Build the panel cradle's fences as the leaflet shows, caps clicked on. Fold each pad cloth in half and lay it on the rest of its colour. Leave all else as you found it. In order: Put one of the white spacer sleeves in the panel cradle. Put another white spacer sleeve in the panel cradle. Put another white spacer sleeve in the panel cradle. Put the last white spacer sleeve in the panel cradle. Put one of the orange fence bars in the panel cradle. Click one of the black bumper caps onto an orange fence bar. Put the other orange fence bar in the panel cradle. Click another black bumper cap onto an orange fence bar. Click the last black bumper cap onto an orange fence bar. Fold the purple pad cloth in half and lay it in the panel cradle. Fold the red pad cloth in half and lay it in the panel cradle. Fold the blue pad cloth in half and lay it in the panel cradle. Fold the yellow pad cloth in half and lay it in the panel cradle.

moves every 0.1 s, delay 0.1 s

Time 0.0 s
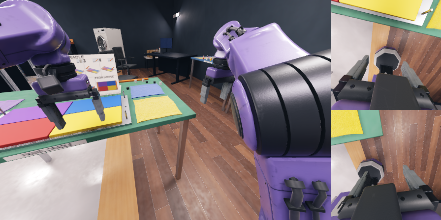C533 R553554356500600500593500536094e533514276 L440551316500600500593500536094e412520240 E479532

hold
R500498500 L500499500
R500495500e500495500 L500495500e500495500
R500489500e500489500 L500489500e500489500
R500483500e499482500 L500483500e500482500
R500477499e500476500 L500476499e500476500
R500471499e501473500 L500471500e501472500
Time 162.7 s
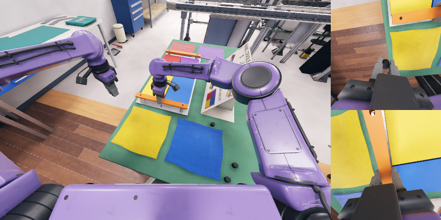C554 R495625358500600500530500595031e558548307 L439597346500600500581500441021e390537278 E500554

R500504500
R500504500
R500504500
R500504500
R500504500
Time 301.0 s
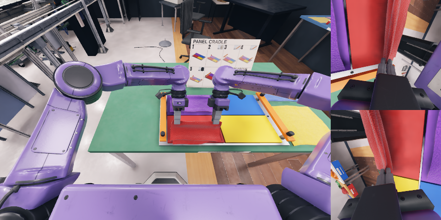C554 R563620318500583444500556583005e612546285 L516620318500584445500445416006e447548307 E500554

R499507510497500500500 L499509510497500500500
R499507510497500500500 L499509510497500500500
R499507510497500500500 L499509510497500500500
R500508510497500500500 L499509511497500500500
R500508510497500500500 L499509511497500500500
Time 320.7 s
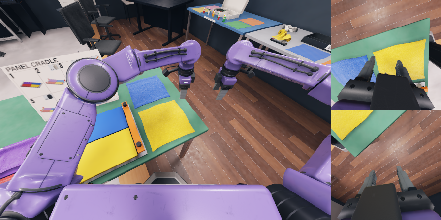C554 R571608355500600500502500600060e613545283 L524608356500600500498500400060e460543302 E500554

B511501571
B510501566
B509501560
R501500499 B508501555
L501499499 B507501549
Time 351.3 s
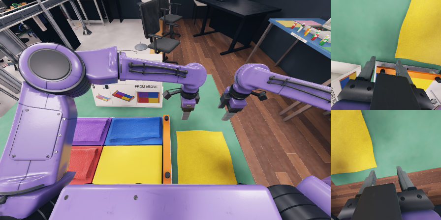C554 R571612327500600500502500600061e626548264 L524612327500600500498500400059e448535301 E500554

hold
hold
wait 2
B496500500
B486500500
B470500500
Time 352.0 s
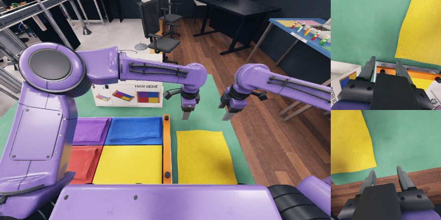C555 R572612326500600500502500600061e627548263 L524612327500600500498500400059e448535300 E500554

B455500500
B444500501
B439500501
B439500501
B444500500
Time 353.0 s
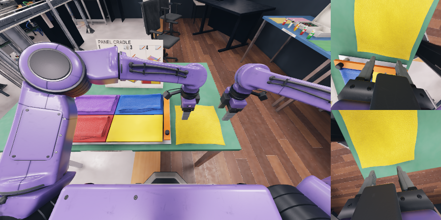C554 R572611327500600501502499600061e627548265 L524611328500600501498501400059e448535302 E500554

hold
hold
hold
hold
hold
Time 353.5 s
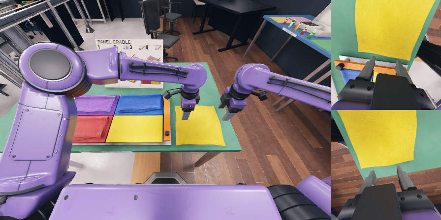C554 R572612327500600500502500600061e627548264 L524612328500600500498500400059e448535301 E500554

R500505501 L500505501
R499509499 L500509499
R499516498 L499516498
R499522498 L499522498
R499530499 L499530499
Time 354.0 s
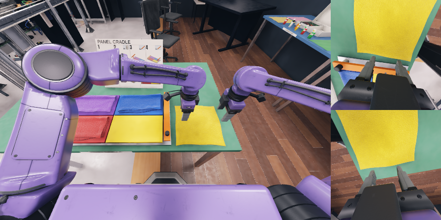C554 R572615327500600500501500600061e627549264 L524615327500600500499500400059e448536301 E500554

R499535499 L499535499
R499539499 L499539499e503518509
R499540499 L500540499
R499538499 L500537499
R500533499 L500533500
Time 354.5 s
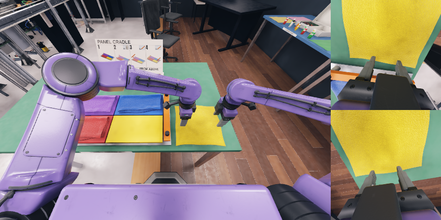C554 R571629326500600500502500600061e627552266 L524629327499600500498500400059e450541303 E500554

R500526499500500500500e500510506 L500526500
R500519499 L500520500
R500512500
L499506500
L499502500
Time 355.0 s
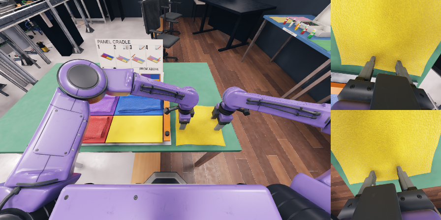C554 R571638326500600500502500600061e626555269 L524637327500600500498500400059e452546305 E500554

hold
R500500500500500500497
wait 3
L500500500
R499501500 L500501500
R500503500500500500503 L500503500
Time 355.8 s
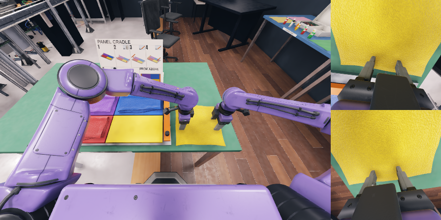C554 R571638326500600500502500600058e626555269 L524638327500600500498500400059e452546305 E500554

R500504500 L500504500
R500504500 L500504500
R500504500500500500497 L500504500
hold
hold
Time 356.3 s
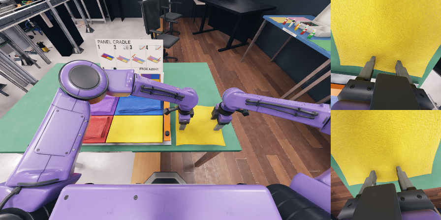C554 R571639326500600500502500600059e626555270 L524639327500600500498500400059e452546306 E500554

R500503500 L500503500
hold
hold
R500503500499500500494 L500503500500500500494
hold
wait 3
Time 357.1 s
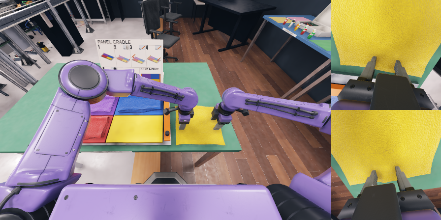C554 R571639326500600500502500600053e626555270 L524638327500600500498500400053e452546306 E500554

hold
R500501501 L500500501
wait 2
R500501500500500500503 L500501501500500500503
hold
R500501500500500500490 L500502500500500500490
R500502500500500500490 L500502500500500500490
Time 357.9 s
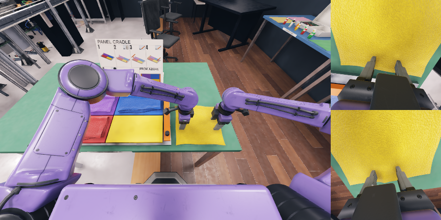C554 R571638326500600500502500600056e626555270 L524638327500600500498500400056e452546305 E500554

hold
R500503500 L500503500
R500503500500500500496 L500503500500500500495
hold
hold
hold
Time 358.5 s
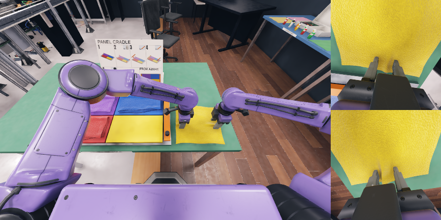C554 R571639326501600500502500600043e626555270 L524638327500600500498500400042e452546306 E500554

R500503500499500500493 L500503500500500500495
hold
hold
hold
R500500501500500500500 L500500501
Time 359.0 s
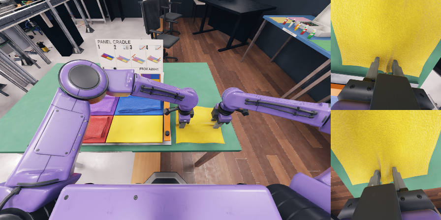C554 R571638326501600500502500600036e626555270 L524638327500600501498501400038e452546306 E500554

hold
R500501501500500500503
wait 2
R500501500
R500501500500500500492 L500502500500500500495
R500502500
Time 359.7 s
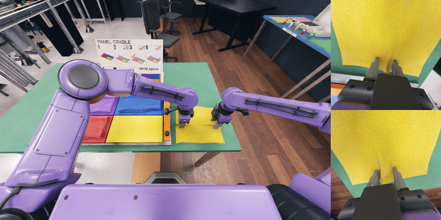C554 R571638326501600500502500600037e626554270 L524638327500600500498500400034e452546305 E500554

hold
R500503500 L500503500
R500503500500500500496 L500503500500500500494
hold
hold
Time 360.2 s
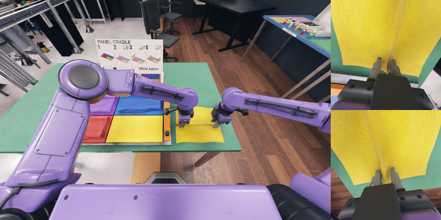C554 R571639327501600500502500600028e626554271 L524638327500600501499501400027e452546306 E500554

hold
R500503500499500500494 L500503501500500500495
hold
R501503500500500500494 L500503501500500500494
hold
R501503500500500500495 L500503500500500500494
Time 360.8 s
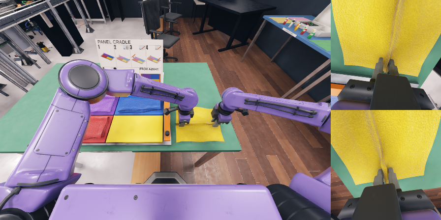C554 R571639327501600500502500600018e626554271 L524638327500600501499501400018e452546306 E500554

hold
R501503500499500500495 L500503501500500500496
hold
R501503500499500500497 L500503501500500500497
hold
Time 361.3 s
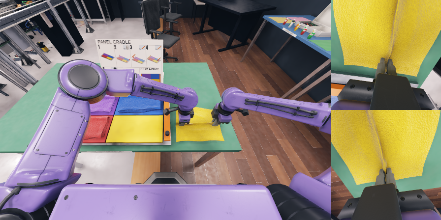C554 R571638327501600500502500600009e626555271 L524638327500600501499501400009e452546306 E500554

R501503501500500500500
hold
hold
R501504500
hold
R501503500
L500503502
hold
hold
hold
R501504500
hold
hold
R501503500
hold
hold
hold
R501504501
hold
hold
R501503500
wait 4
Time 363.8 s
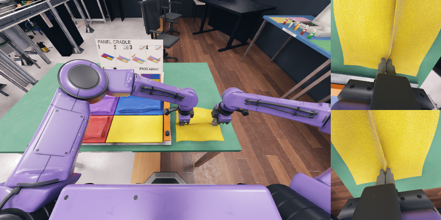C554 R571639327501600500501500600006e626555271 L524638327500600501499501400006e452546306 E500554

R501504500
hold
hold
R501503500
hold
hold
R501504501
hold
hold
R501503500
hold
hold
hold
hold
R501504500
hold
hold
R501503501 L500504502
hold
L500503502
R501504500
hold
hold
hold
R501503500
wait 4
R501504501
hold
hold
R501500500 L500500502
R501495500 L500495502
R501488500 L500487502
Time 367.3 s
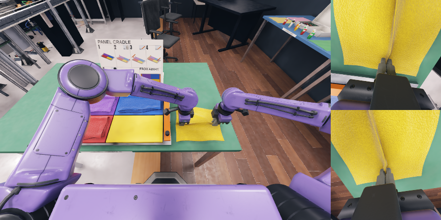C554 R571638327501600500501500600006e626554271 L524638327500600501499501400006e452546306 E500554

R501480501500500500490 L500480502500500501490
R500471500 L499471501
R500465500 L499466500
R500462499 L499462500
R500461500499500500500 L500461500499501500500e493485494
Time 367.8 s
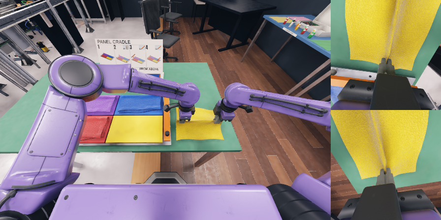C554 R571631326500600500501500600005e626552268 L524631327500600501499501400004e451542304 E500554

R500462500 L500461500e493486494
R500462500 L500461500e493487494
R499462499 L498462500e494485492
R498461499 L498461499e494484491
R496459498 L495459498e492483490
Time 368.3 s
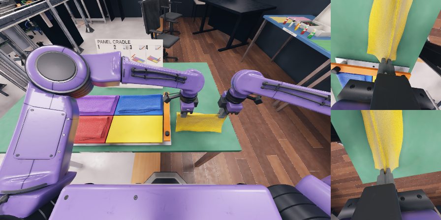C554 R571616326500600499502501600005e626548264 L524616327500600500498500400004e448536301 E500554

R492457497 L492457497e489482489
R488456496 L487456496e485481488
R484457494 L484457494e483481488
R482461494 L481461493
R480467493e490482502 L479468492
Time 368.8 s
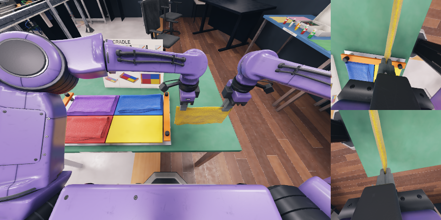C554 R568600325500600499502501600005e624541263 L521599326500600500498500400004e443529297 E500554

R479476493 L478477492
R478484492 L478484493
R476491492499500500500 L476491491499500501500
R474495491 L474495491
R472497490498500500500 L471497490498499501500
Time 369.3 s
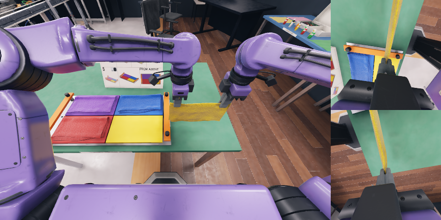C554 R560591322500600499502501600005e620535264 L513590323500600500498500400004e435524293 E500554

R469498489 L469497489e470499493
R467498488498500501500 L467497488498499500500e467500491
R465498488 L465498487498500500500
R463498487498500501500 L462498486498500500500
R461498487498499500500 L461498486
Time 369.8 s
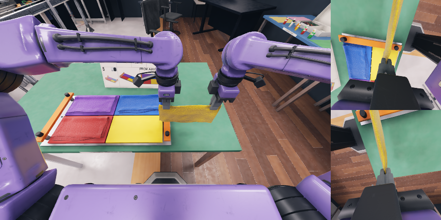C554 R548589318500600497502503600005e614529267 L501589319500600498499498400004e424523289 E500554

R460498486e475485514 L459498485498500501500
R459498486498499500500 L459499485497499501500
R458498485 L458499485
R458499485498500501500 L458499485e461509481
R457499485498500501500 L457499485498500500500
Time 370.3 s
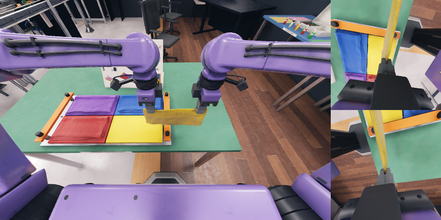C554 R535589314501600495501505600005e604523272 L487588314500600496499496400004e409523283 E500554

R457499485 L457499484498500500500
R457499486498499500500 L458499485
R458500486e467491513 L459499485498500501500
R460500486498499500500 L460499485498499501500
R461500486 L461500485497499501500
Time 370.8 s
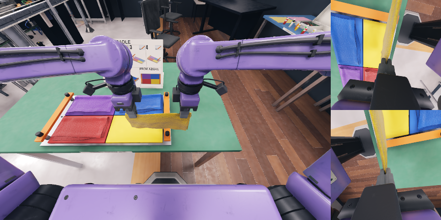C554 R517588308501600493500507600005e591517277 L470588308500600494500494400004e394528274 E500554

R463500487498500501500 L463500486
R464501487498500501500 L464501487
R465505488498500501500 L466505487498500501500e474524480
R466510488498500500500 L467510488
R467516489498500500500 L467516488497500501500
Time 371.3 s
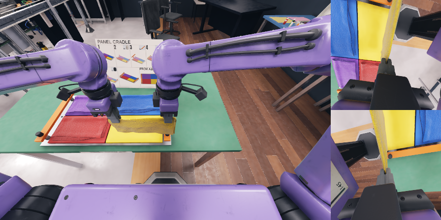C554 R503589303500600491500509600005e579515280 L455588303500600492500492400004e383535264 E500554

R468520489498500500500 L468520489
R472521490 L471521490
R475520491498500501500 L475519491498500500500
R481516493 L481516493
R486512495e487506509 L486512495
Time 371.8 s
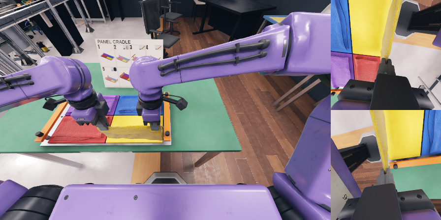C554 R491595299501599489500511599005e568516284 L443595299500599489500489401004e374547257 E500554

R492508497e492505506 L491508497499500501500
hold
hold
R500500500
hold
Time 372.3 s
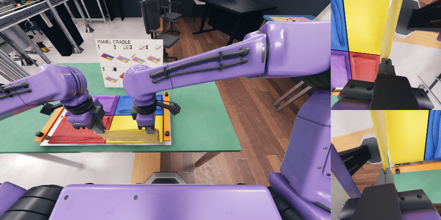C554 R487599297500599488500512599005e565517286 L439598297500599488500488401004e372552255 E500554

hold
hold
hold
hold
hold
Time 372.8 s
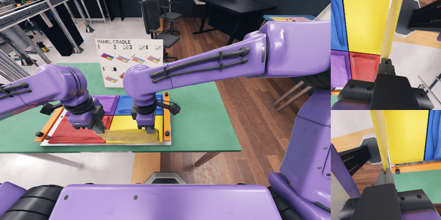C554 R487599297500599488500512599005e564517286 L439598297499599488500488401004e372551255 E500554

hold
hold
hold
hold
R500502501499500500500 L500501501499500500500
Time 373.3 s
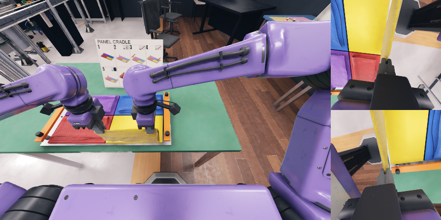C554 R487599297500599488500512599005e565517286 L439598297499599488500488401004e372551255 E500554

R500504502498500499500 L500503502498500500500
R500508504497500499500 L500506503497500500500
R500510506496500500500 L500509505495500500500
R500513507495500500500 L500511507494500500500
R500514509494500500500 L500512508493500500500
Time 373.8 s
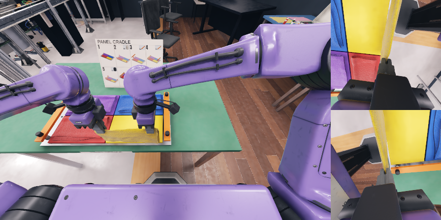C554 R487601298500599486500514599005e564518287 L439600298499599486500486401004e372551256 E500554

R500515510493500500500 L500513509493500500500
R500514510492500500500 L500513510493500499500
R500514510492499500500 L500512511492500499500
R500512511492499500500 L500511511492500500500
R500511511492500500500 L500510511492500500500
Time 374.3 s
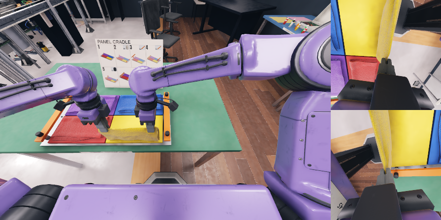C554 R487605301500598478500522598005e562524292 L439604301500597478500478403004e375549261 E500554

R501511511492500500500 L501511511493500500500
R500511511492500500500 L500511512493500500500
R500511512492500500500 L500511512493500500500
R500511512492500500500 L500511512492500500500
R501512512492500500500 L500512512492500500500
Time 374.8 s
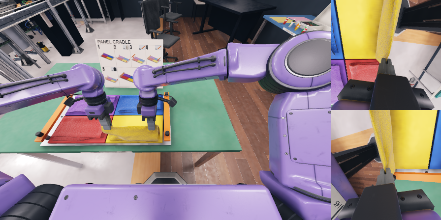C554 R487610306500594467499533594005e561530297 L439609306500594467500467406004e378546268 E500554

R500511512493500500500 L500512513492500500500
R501512513493500500500 L500513513492500500500
R500511513493500500500 L500513513492500500500
R500512513492500500500 L500513513492500500500
R500512513492500500500 L500513514493500500500
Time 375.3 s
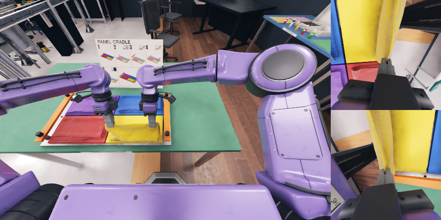C554 R487614311501591459500541591005e558537301 L439613310500591458500458409004e383545275 E500554

R500512514492500500500 L500513514493500500500
R500512515493500500500 L500513514493500500500
R500513515493500500500 L500513515493500500500
R500513515493500500500 L500513515493500500500e513508519
R500513516493500500500 L500513515493500500500
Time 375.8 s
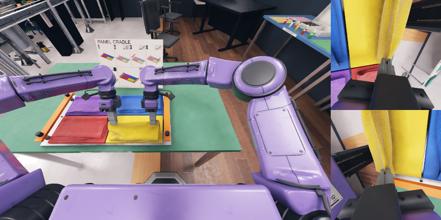C554 R487619317501586449499551586005e555544305 L439619316500586449500449414004e388546283 E500554

R500512516493500500500 L500514516494500500500
R501512516493500500500 L500514516494500500500
R501513515494500500500 L500514516494500500500
R501513515495500500500 L500513515495500500500
R500512514495500500500 L500512513495500500500
